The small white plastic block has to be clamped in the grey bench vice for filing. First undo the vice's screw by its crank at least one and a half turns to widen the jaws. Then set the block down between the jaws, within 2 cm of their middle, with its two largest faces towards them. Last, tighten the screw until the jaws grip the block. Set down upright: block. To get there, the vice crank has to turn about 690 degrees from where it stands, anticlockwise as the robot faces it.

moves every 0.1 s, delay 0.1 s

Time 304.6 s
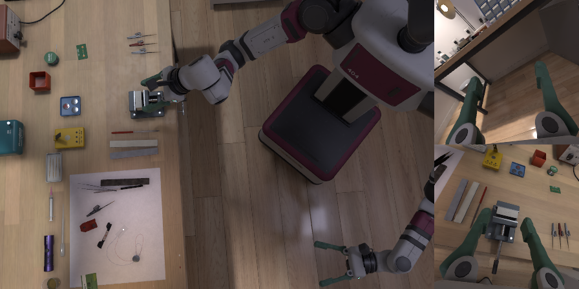C579 R456745338423564494492499600051e517759372 L575791220400509497500531595100e660764272

R547517506499501509500
R543524507499501507500
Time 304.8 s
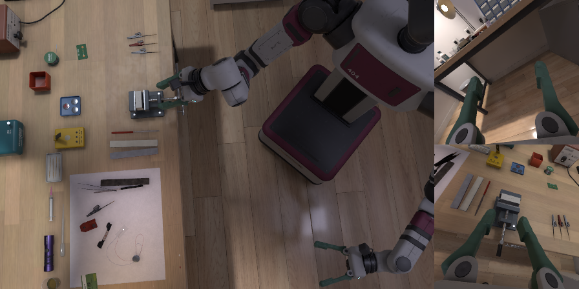C579 R466749339419558493492500600034e530768367 L575791220400509497500531595100e660764272

R532530506500501504500
R518532504
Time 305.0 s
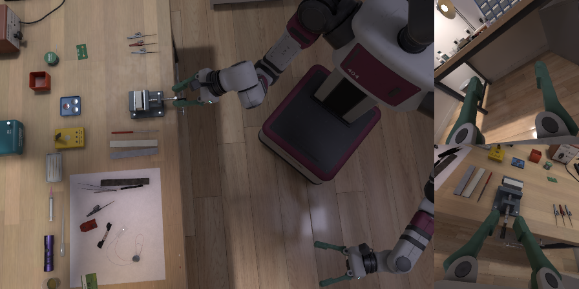C579 R474755340417555494492500600028e545774366 L575791220400509497500531595100e660764272

R504526501
R495517500
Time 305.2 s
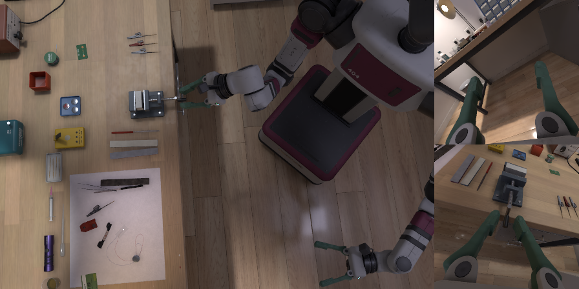C579 R475761340416555494493499600028e552776367 L575791220400509497500531595100e660764272

R495509499 L500500500
hold
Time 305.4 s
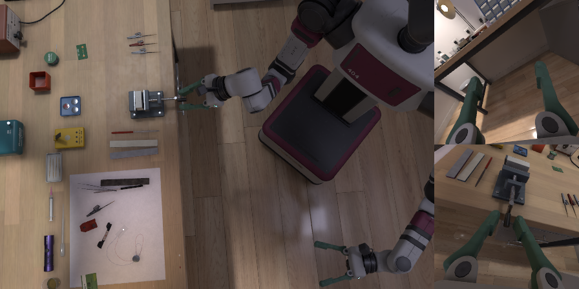C579 R474763340417555494493499600028e552776369 L574791220400509497500531595100e660764272

hold
R500499500500500500482
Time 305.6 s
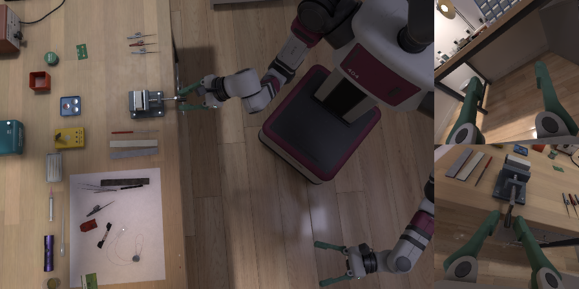C579 R474763340417555494493499600028e552776369 L575791220400509497500531595100e660764272

hold
hold
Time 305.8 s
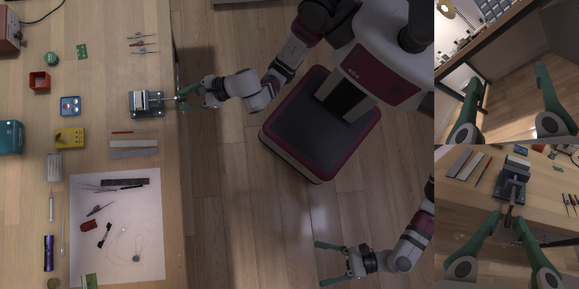C579 R474763340417555494493499600028e552776369 L575791220400509497500531595100e660764272

hold
hold
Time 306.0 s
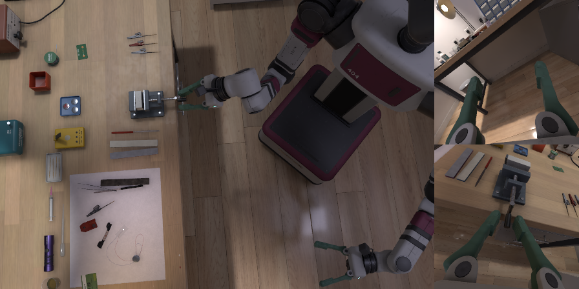C579 R474763340417555494493499600019e552776369 L575791220400509497500531595100e660764272

hold
hold
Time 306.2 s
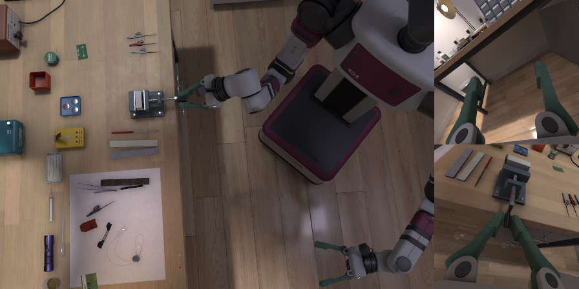C579 R474763340417555494493499600011e552776369 L575791220400509497500531595100e660764272

hold
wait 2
R501499495
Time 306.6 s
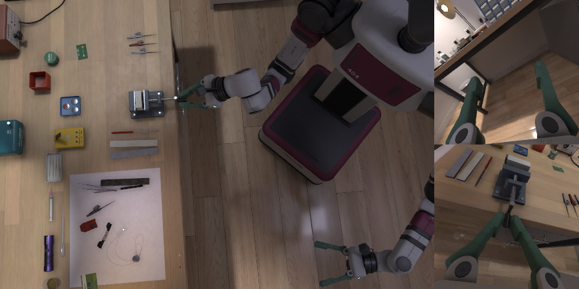C579 R474763340417555494493499600011e552776369 L575791220400509497500531595100e660764272

R501498489
R501493485
